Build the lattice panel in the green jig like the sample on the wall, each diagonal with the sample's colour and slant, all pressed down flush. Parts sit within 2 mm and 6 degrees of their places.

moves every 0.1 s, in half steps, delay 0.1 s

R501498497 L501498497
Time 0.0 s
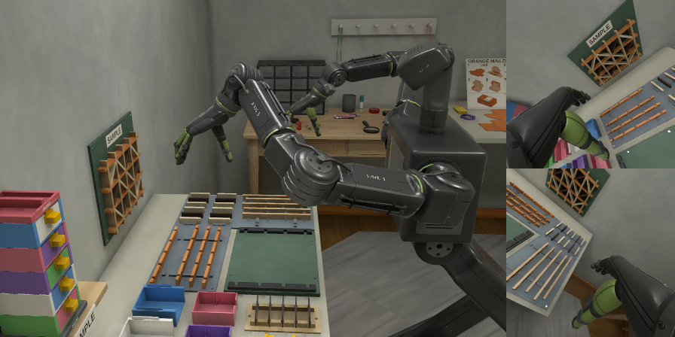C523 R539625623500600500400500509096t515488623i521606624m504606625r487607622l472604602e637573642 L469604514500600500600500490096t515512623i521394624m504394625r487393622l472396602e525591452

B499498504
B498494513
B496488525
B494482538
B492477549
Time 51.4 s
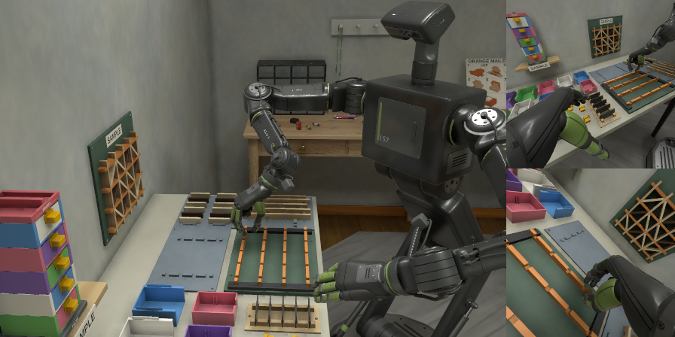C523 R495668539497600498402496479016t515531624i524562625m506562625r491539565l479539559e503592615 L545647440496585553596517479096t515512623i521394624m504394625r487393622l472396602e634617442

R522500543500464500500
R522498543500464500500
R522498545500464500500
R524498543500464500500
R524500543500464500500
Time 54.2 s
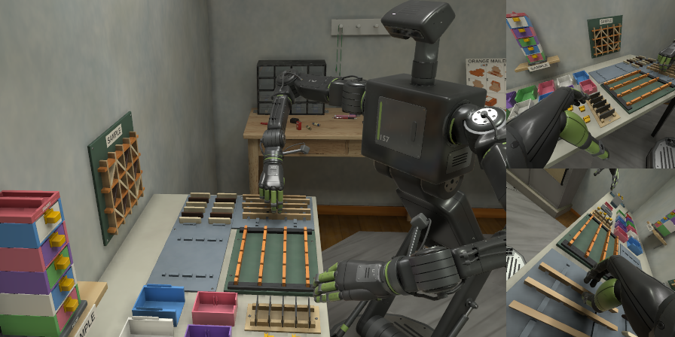C523 R516673580499600495491495401016t515531624i524562625m506562625r490540566l479539559e534594673 L545647440496585553596517479096t515512623i521394624m504394625r487393622l472396602e634617443

R500508500500498500500
R500518500
R501522502
R501518502
R503512501
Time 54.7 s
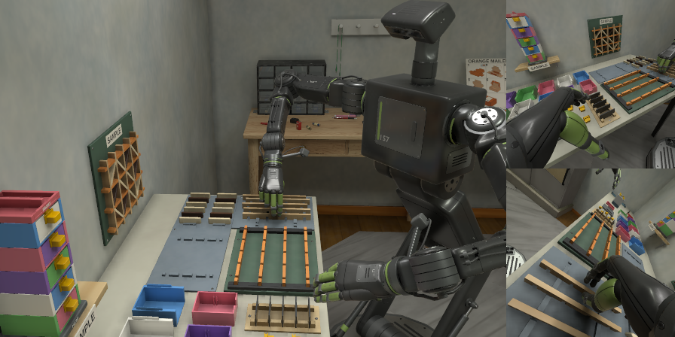C523 R516676580499600495492495400016t515531624i524562625m506562625r490540566l479539559e532595671 L545647440496585553596517479096t515512623i521394624m504394625r487393622l472396602e634617443

R502506499
R502502499
hold
hold
R501498502
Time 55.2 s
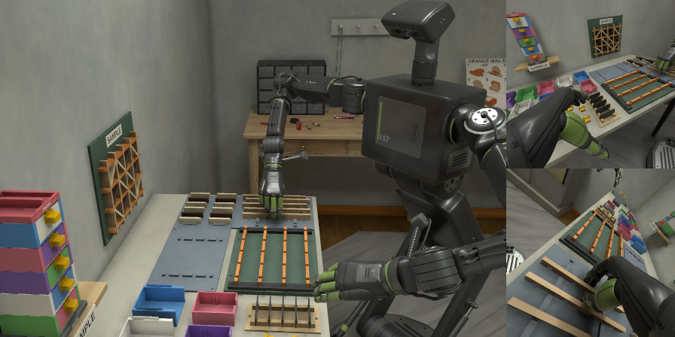C523 R516679580499600495492495400016t515531624i524562625m506562625r490540566l479539559e531595670 L545647440496585553596517479096t515512623i521394624m504394625r487393622l472396602e634617443

hold
hold
Rt500504500i500495500m500495500
hold
Rt500504500i500494500m500495500
Rt500504500i500494500m500495500
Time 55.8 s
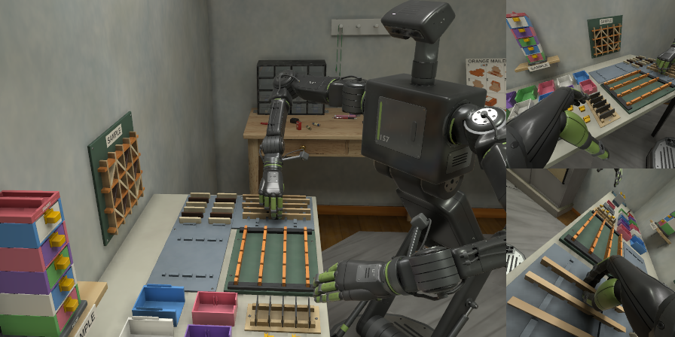C523 R516679580499600495492495400010t515534624i524558626m506558625r490540566l479539559e531595671 L545647440496585553596517479096t515512623i521394624m504394625r487393622l472396602e634617443

Ri500494500m500495500
Ri499497499m500499499
Rt501512496i498494497m500496497r500500498l500500499
Rt503520492i497491495m500492495r500500497l500500497
Rt503522491i498489495m499491495l501500497
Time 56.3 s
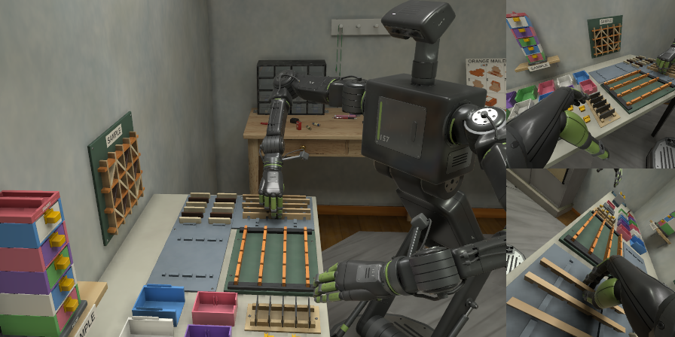C523 R516679580499600495492495400005t515536625i524555626m506555625r490540566l479539559e531595671 L545647440496585553596517479096t515512623i521394624m504394625r487393622l472396602e634617443

Rt503521491i498487495m499489495r500500497
Rr500500497l501501498
Rl500500498
Rr500500497l500500498
Rt502521492r500497500l500500498
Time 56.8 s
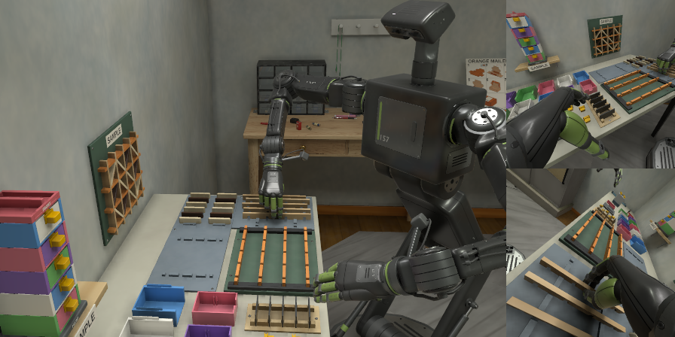C523 R516679580499600495492495400003t515537624i525555626m506555625r490540560l479540554e531595670 L545647440496585553596517479096t515512623i521394624m504394625r487393622l472396602e634617443

hold
hold
R503498501r500498502
hold
Rm499490495r500498502
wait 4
R503490501
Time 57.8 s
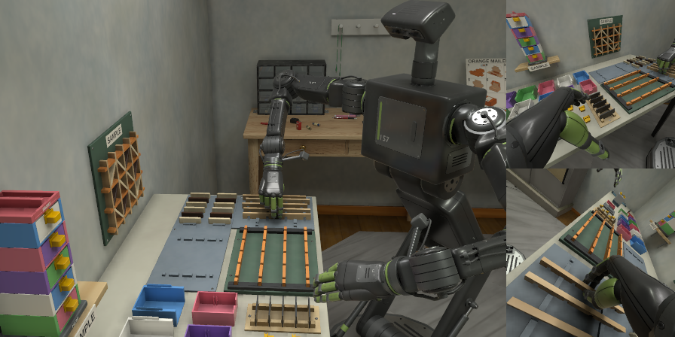C523 R516679580499600495492495400003t515537624i525554626m506555625r490535563l479540553e531595671 L545647440496585553596517479096t515512623i521394624m504394625r487393622l472396602e634617443

R503480501
R501468502
R501460496
R500462477
R497468455
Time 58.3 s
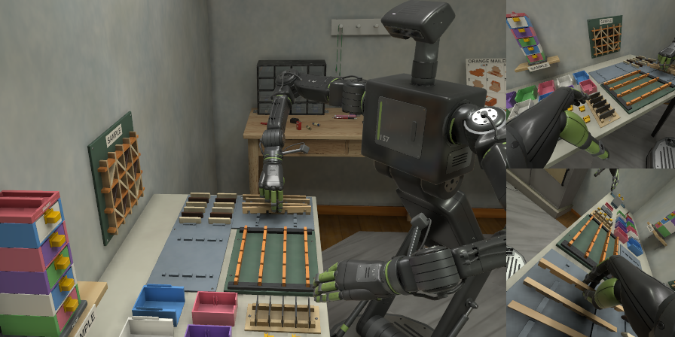C523 R516672579499600495492495400003t515537624i525554626m506555625r490535563l479540553e534594673 L545647440496585553596517479096t515512623i521394624m504394625r487393622l472396602e634617443

R493480428
R494490406
R493494398
R495496398
R495498398
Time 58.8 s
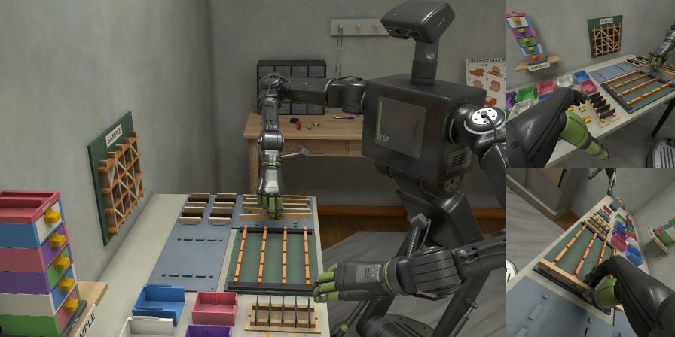C523 R514668559499600495492495400003t515537624i525554626m506555625r490535563l479540553e518593656 L545647440497585553596517479096t515512623i521394624m504394625r487393622l472396602e634617443

R494498400498502501500
R494498400
R494498400e468502399
R493496398498500501500
R492496401
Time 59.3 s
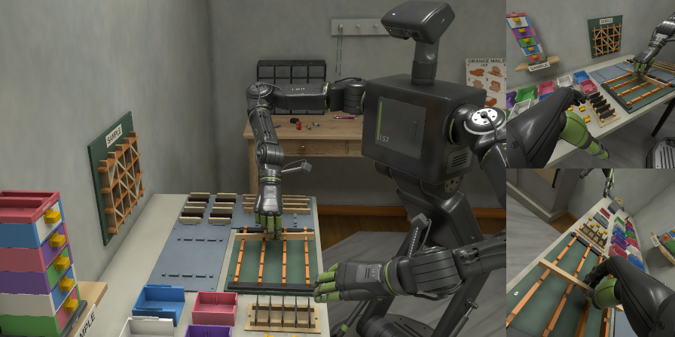C523 R512668528500600495491495401003t515537624i525554626m506555625r490535563l479540553e505596629 L545647440496585553596517479096t515512623i521394624m504394625r487393622l472396602e634617442

R494500413
R496504429
R497508450
R498512471
R500508489
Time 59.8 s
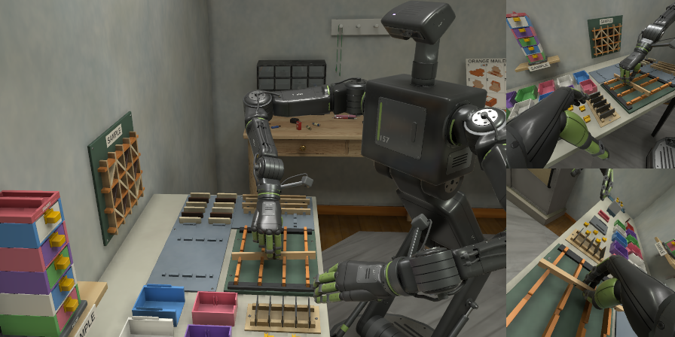C523 R510670508500600495491495401003t515537624i525554626m506555625r490535563l479540553e503598607 L545647439496585553596517479096t515512623i521394624m504394625r487393622l472396602e634617442

R500500500
hold
hold
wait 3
R499498504
hold
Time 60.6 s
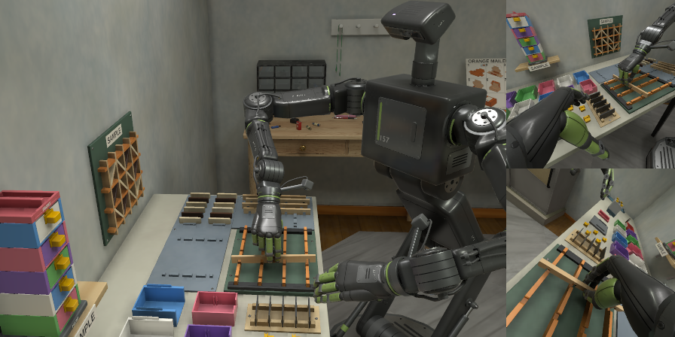C523 R510671507500600494491494401003t515537624i525554626m506555625r490535563l479540553e503599605 L545647439496585553596517479096t515512623i521394624m504394625r487393622l472396602e634617442

hold
hold
R501500502500502500500
R501504502503504501500
R501508502506506504500
R500510500
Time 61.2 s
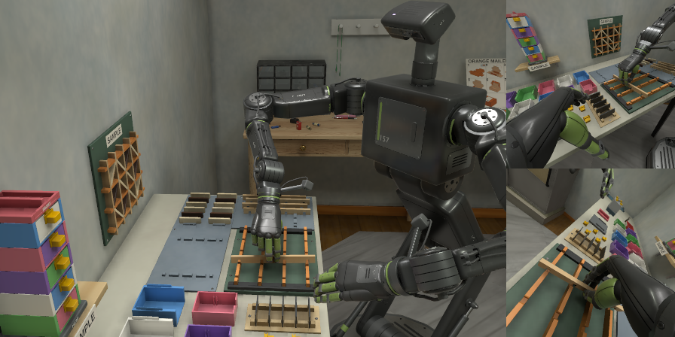C523 R510671507499600495490495401003t515537624i525554626m506555625r490535563l479540553e503599605 L545647439496585553596517479096t515512623i521394624m504394625r487393622l472396602e634617442

R503510501501502502500
R501510504
R501508504
R501506502
R501508502
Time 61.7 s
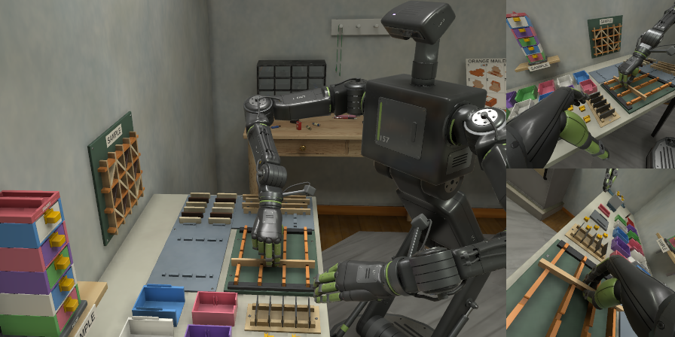C523 R510674507497600497487497401003t515537624i525554626m506555625r490535563l479540553e504601604 L545647439496585553596517479096t515512623i521394624m504394625r487393622l472396602e634617442

R501508502
R501510502e501500496
R501508502
hold
R501500504
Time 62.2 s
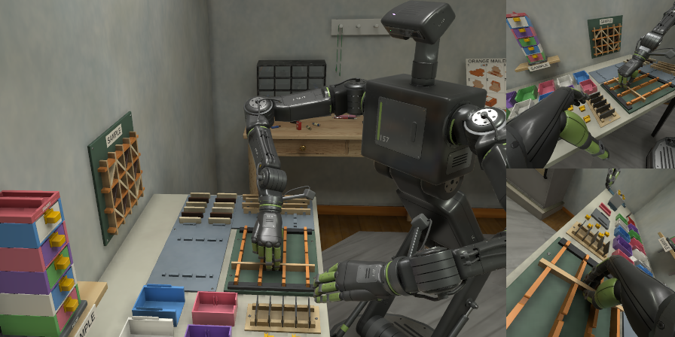C523 R510677507497600497488497401003t515537624i525554626m506555625r490535563l479540553e504602603 L545647439496585553596517479096t515512623i521394624m504394625r487393622l472396602e634617442

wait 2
Rt502514495i498492497m500493497
R501498504t500503499i499498499m500498499
R501496504t500498500i500502500m500501500
R501492502t500497500i500504500m499504500
R501486502t500495500i501509500m500506500r500501500l500500501
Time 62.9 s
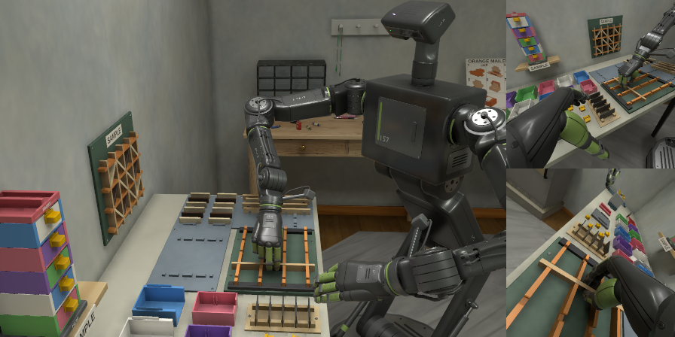C523 R510677507497600497488497401006t514535624i525556626m506556626r490535563l479540553e504602603 L545647439496585553596517479096t515512623i521394624m504394625r487393622l472396602e634617442

R501478502t500495500i499507500m500506500r500502500l500500502
R501470502t500498500i499504500m500503500
R500464506i499500500m500501500r500503503l500500502
R502470525r500503502
R503476545r500503502l500500502
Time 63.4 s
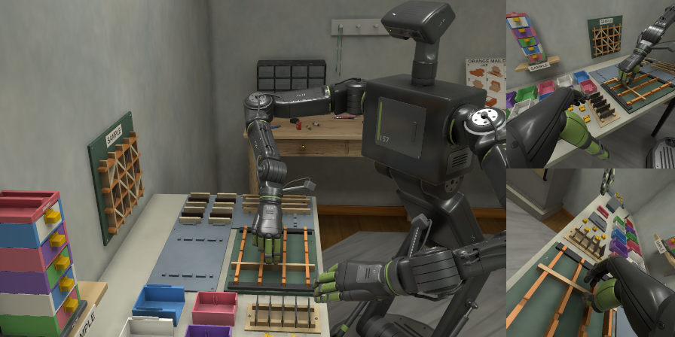C523 R510670508497600497488497401017t515531624i524562626m506562625r490537565l479540556e503599604 L545647439496585553596517479096t515512623i521394624m504394625r487393622l472396602e634617442

R507486574
R508494595499498498500l500500502
R509500603e510488594
R509500603499498498500
R508498601l500500501
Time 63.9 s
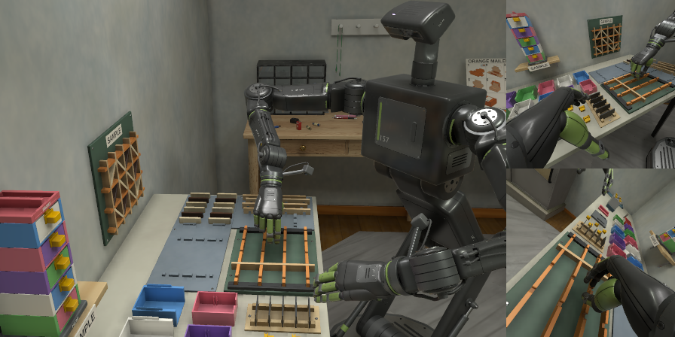C523 R512668530498600496488496401016t515531624i524562626m506562625r490540566l478540558e504596624 L545647440496585553596517479096t515512623i521394624m504394625r487393622l472396602e634617442

R508498601
R509500603500498500500
R508498601l501499501
R510498600499498498500
R510500600499498498500
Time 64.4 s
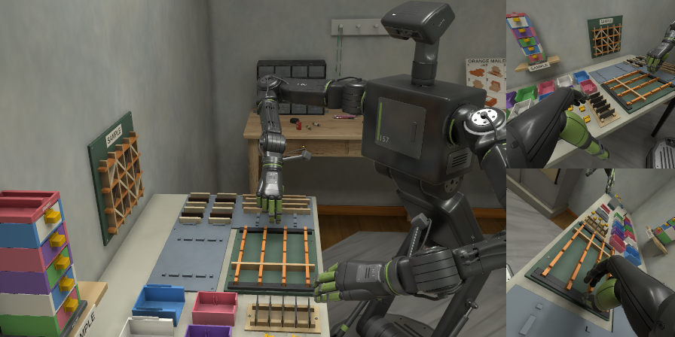C523 R514668557497600495490495401016t515531624i524562626m506562625r490540566l479539559e515594652 L545647440496585553596517479096t515512623i521394624m504394625r487393622l472396602e634617442

R508504601
R508508599499498498500
R508512588
R507514574500498500500
R505516551
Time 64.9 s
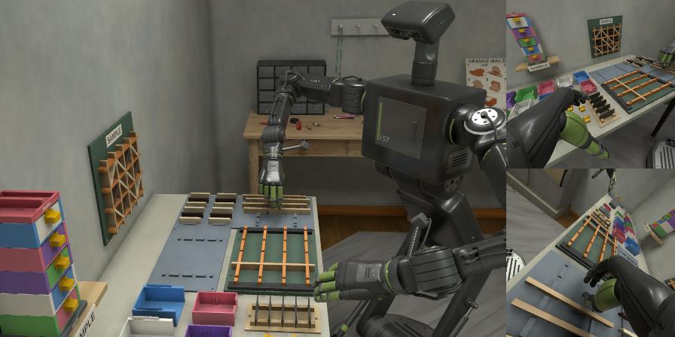C523 R516670583499600494491494401016t515531624i524562626m506562625r490540566l479539560e537595675 L545647440496585553596517479096t515512623i521394624m504394625r487393622l472396602e634617442

R503514531
R501508515
hold
hold
hold
hold
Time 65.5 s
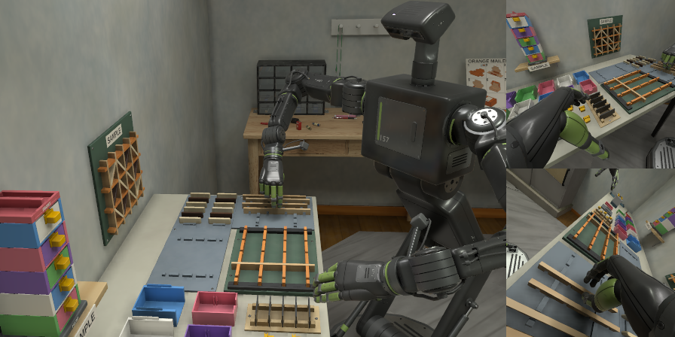C523 R516673589499600494491494401016t515531624i524562626m506562625r490540566l479539560e543595679 L545647440496585553596517479096t515512623i521394624m504394625r487393622l472396602e634617443

hold
hold
R502498499
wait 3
R503508501
R503518501
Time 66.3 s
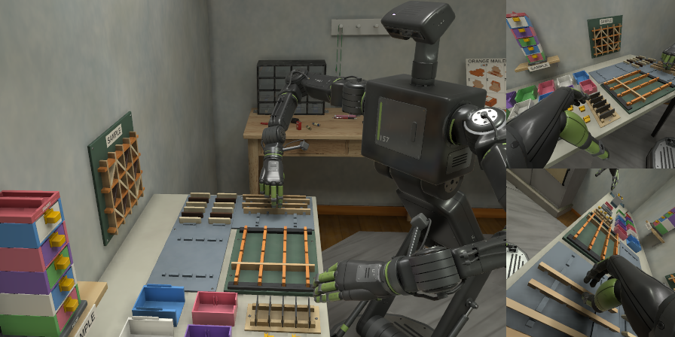C523 R516673589498600494491494401016t515531624i524562626m506562625r490540566l479539560e543595679 L545647440496585553596517479096t515512623i521394624m504394625r487393622l472396602e634617442

R503520501
R503518501
R502512499
R502508499
hold
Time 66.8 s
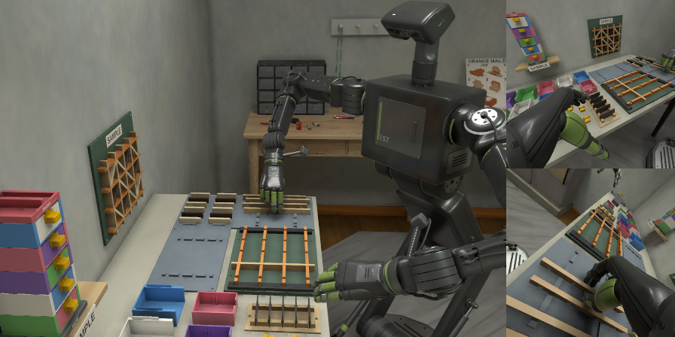C523 R517678589499600494491494401016t515531624i524562626m506562625r490540566l479539560e541595677 L545647440496585553596517479096t515512623i521394624m504394625r487393622l472396602e634617442

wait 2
Rt500504500i500494500m500495500
hold
Rt500504500i500494500m500495500
Rt500504500i500494500m500495500
Rt500504500i499494500m500495500
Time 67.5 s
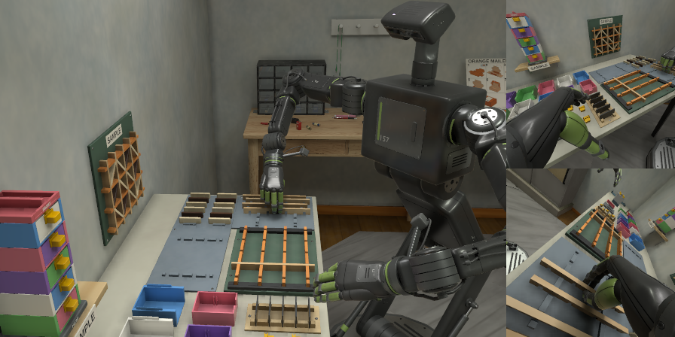C523 R517679589499600494491494401008t515534624i524557626m506557626r490540566l479539560e540595677 L545647440496585553596517479096t515512623i521394624m504394625r487393622l472396602e634617442

Rt501500500i499497499m500499499
Rt501509497i498494497m500496497r500501499l500500499
Rt502518494i498491496m500493496r500500497l500500497
Rt503524490i497489495m499491495
Ri497488495m499491495r500500497l501500497
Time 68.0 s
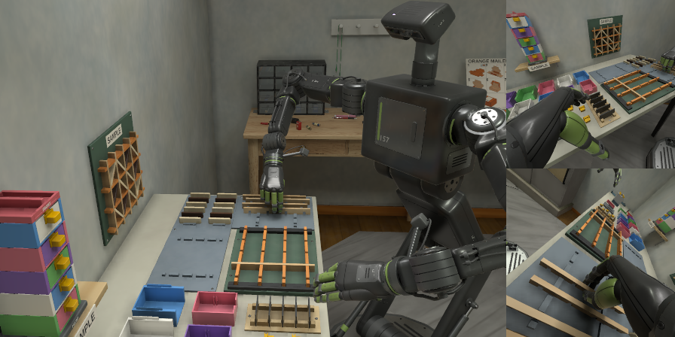C523 R517679589499600494491494401004t515536624i524554626m507555625r490540565l479539558e540595677 L545647440496585553596517479096t515512623i521394624m504394625r487393622l472396602e634617442

Ri497487495m499490495r500500497
Rm499489495r500500497l501501498
Rt502521492r500500497l500500498
hold
Rr500501497l500500498
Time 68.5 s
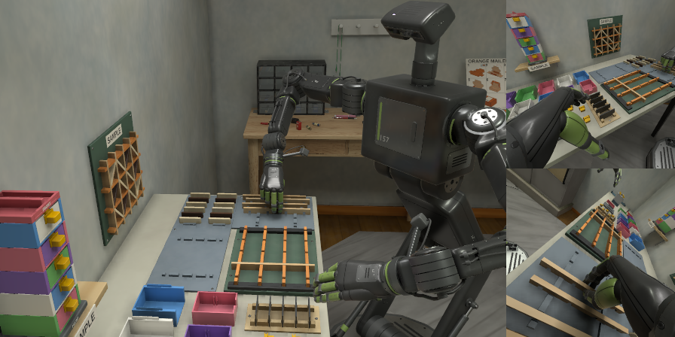C523 R517679589499600494491494401003t515537624i525554626m505555625r490540560l479540554e540595677 L545647440496585553596517479096t515512623i521394624m504394625r487393622l472396602e634617442

Rt503522491r500498501
hold
hold
Rr500498502
hold
Rr500498502
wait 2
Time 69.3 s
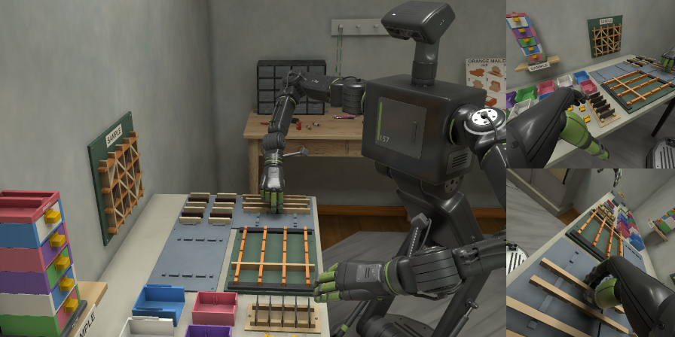C523 R517679589499600494491494401003t515537624i524554626m505554625r491535563l479540553e540595677 L545647440496585553596517479096t515512623i521394624m504394625r487393622l472396602e634617442

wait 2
R501490502
R501480502
R503468501
R501460497
R500462481
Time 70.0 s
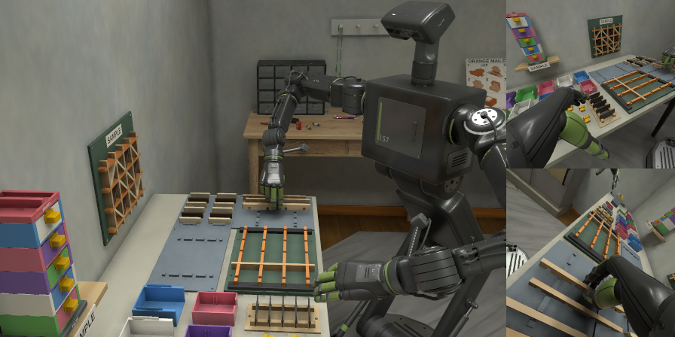C523 R517674589498600494491494401003t515537624i524554626m505554625r491535563l479540553e542594678 L545647440496585553596517479096t515512623i521394624m504394625r487393622l472396602e634617442

R498468458
R497478431
R495490415
R494496406
R496498406
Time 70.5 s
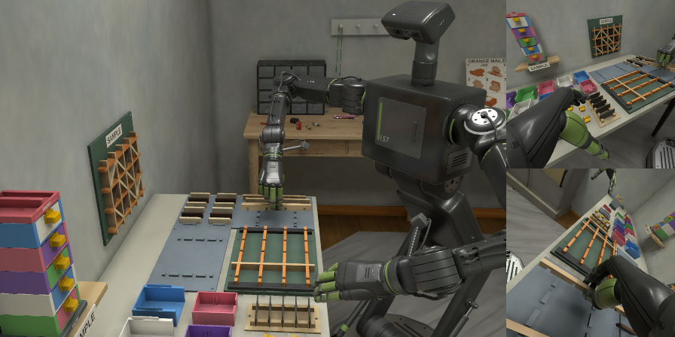C523 R515668572499600495491495401002t515537624i524554626m505554625r491535563l479540553e531594671 L545647440497585553596517479096t515512623i521394624m504394625r487393622l472396602e634617443

R497498408498500501500e428498417
R495498408
R494496406
R494498406
R495498408
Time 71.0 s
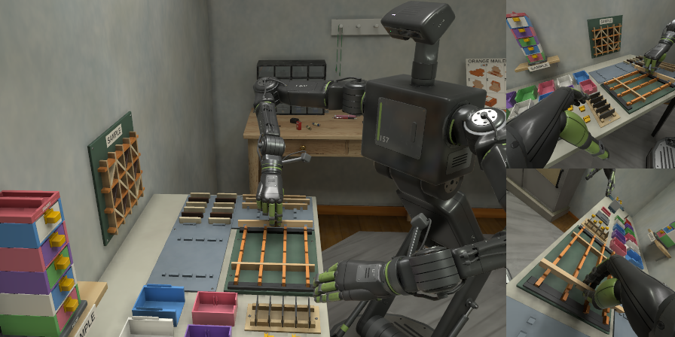C523 R514668549499600494492494401002t515537624i524554626m505554625r491535563l479540553e512595647 L545647440496585553596517479096t515512623i521394624m504394625r487393622l472396602e634617442

R496498410
R496498418
R497502433498500501500
R497508455
R497510473
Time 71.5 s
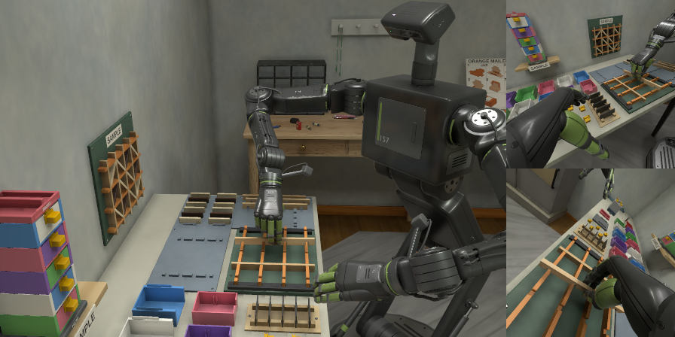C523 R512669524499600494492494401002t515537624i524554626m505554625r491535563l479540553e505598625 L545647439496585553596517479096t515512623i521394624m504394625r487393622l472396602e634617442

R499506490
R502502499
hold
hold
hold
hold
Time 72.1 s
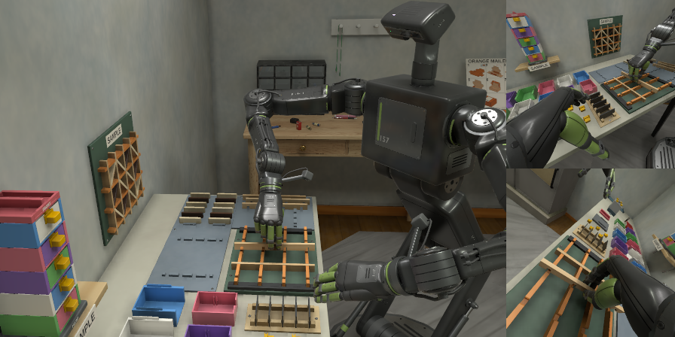C523 R512670522499600494491493401002t515537624i524554626m505554625r491535563l479540553e504600621 L545647440496585553596517479096t515512623i521394624m504394625r487393622l472396602e634617442

R499498504
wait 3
R501500502
R501506502500502500500
R501510502500504500500
R498510501
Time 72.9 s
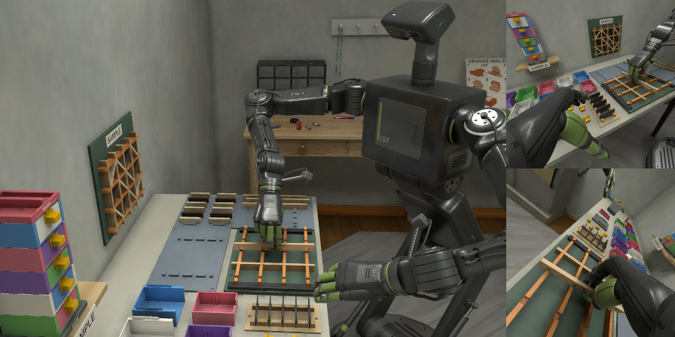C523 R512671522499600494491494401002t515537624i524554626m505554625r491535563l479540553e504600621 L545647440496585553596517479096t515512623i521394624m504394625r487393622l472396602e634617442

R501510502
R501508502e499498492
R501508502
R501506502
R503510503
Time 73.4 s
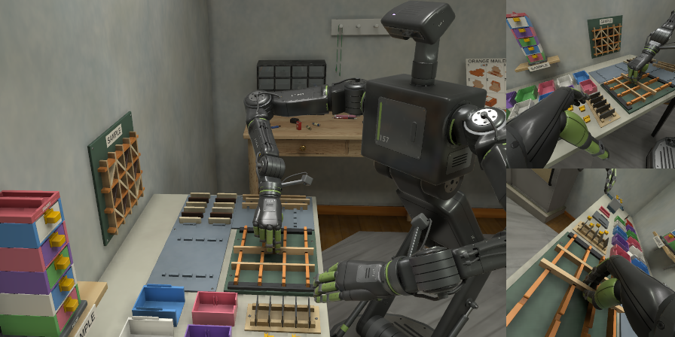C523 R511674522499600494490493401002t514537624i524554626m505554625r491535563l479540553e504601620 L545647440496585553596517479096t515512623i521394624m504394625r487393622l472396602e634617442

R501508502
R501510502
R501508502
hold
hold
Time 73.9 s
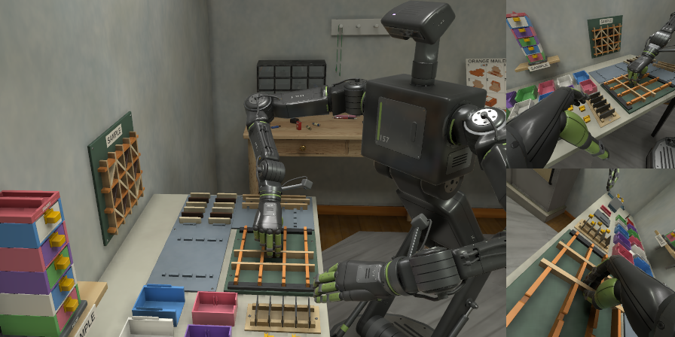C523 R511677522499600494490494401002t514537624i524554626m505554625r491535563l479540553e504603620 L545647440496585553596517479096t515512623i521394624m504394625r487393622l472396602e634617442

Rt502514495i498492497m500494497
R503498503t500502500i500499500m500499500
R503496503t500498500i500502500m500502500
R501494502t500497500i500504500m500504500
R501486502t500495499i500509499m500506499r500501501l500500501
R501478502t501495500i499508499m500505500r500502500l500500503
R501470502t501499500i499504499m501503500r500502500l500499503
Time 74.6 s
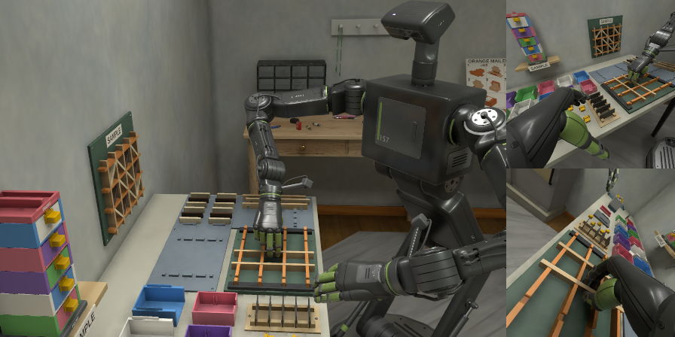C523 R511676522499600494490494401011t514533624i525558626m505559625r491535563l479540553e504602620 L545647440496585553596517479096t515512623i521394624m504394625r487393622l472396602e634617442

R499466504i499500500r500502500
R502470525m501501500l500500502
R503478550r500501501l500500502
R505488579
R506494600502498499500r499501501l500500502
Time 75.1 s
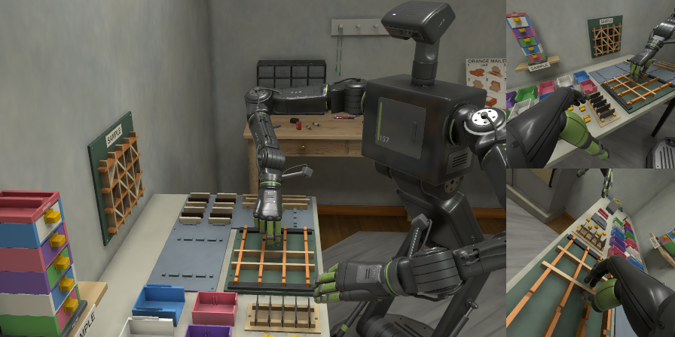C523 R512669527499600494490493401016t515532624i523562625m506562625r491538563l479539557e505598626 L545647439496585553596517479096t515512623i521394624m504394625r487393622l472396602e634617442

R507498610
R507500610r500501501l500500502e544484599
R507498608r500501501e552480598
R504498607r500501501
R506500606r500501501
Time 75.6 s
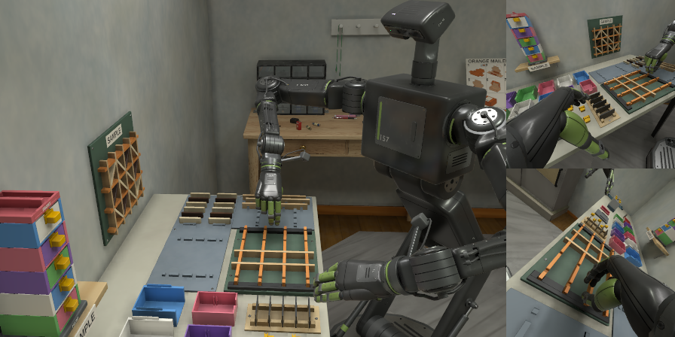C523 R513668555498600494490494401016t515532624i523562625m506562625r490539565l479539559e516595653 L545647440496585553596517479096t515512623i521394624m504394625r487393622l472396602e634617443

R507500608
R507504608500498500500
R506508606
R506512594
R505514579
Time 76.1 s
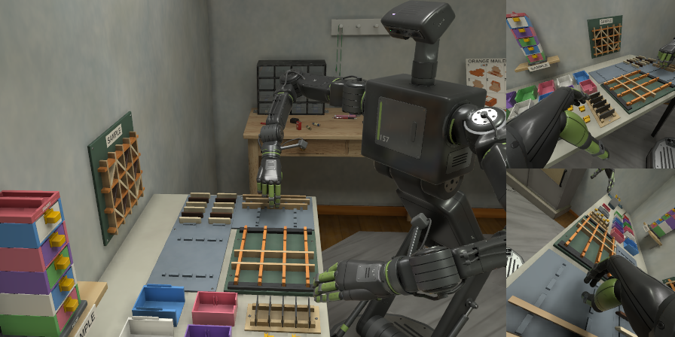C523 R514669585498600494491494401016t515532624i523562625m506562625r490540566l479539560e540594677 L545647440496585553596517479096t515512623i521394624m504394625r487393622l472396602e634617443

R503514556
R502514535
R502508516
hold
hold
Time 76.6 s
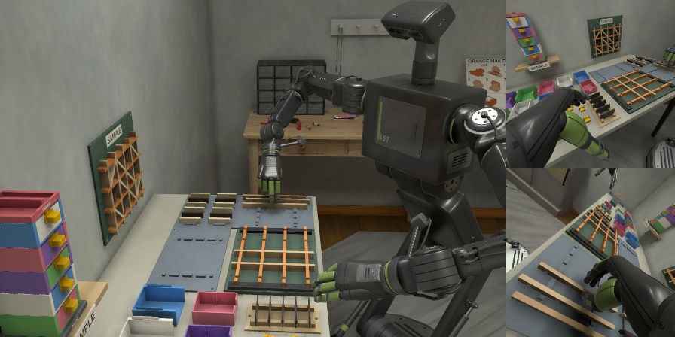C523 R515673598498600494491494401016t515532624i523562625m506562625r490540566l479539560e551594683 L545647440496585553596517479096t515512623i521394624m504394625r487393622l472396602e634617443

R502498499
hold
R502498499
hold
hold
R502498499
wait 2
R503508501
R504518501501498502500
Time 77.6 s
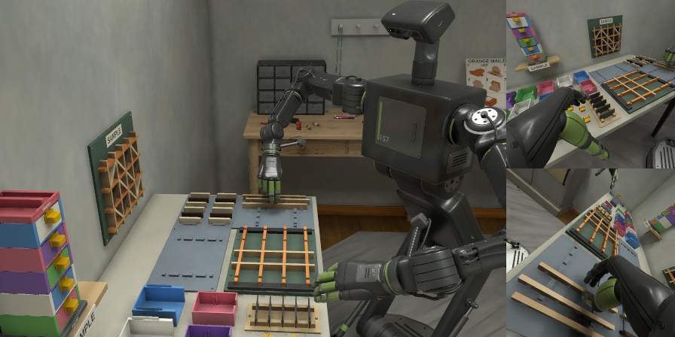C523 R515673598498600494491494401016t515532624i523562625m506562625r490540566l479539560e551594682 L545647440496585553596517479096t515512623i521394624m504394625r487393622l472396602e634617443

R504520501
R500518500
R501514502
R503508501
hold
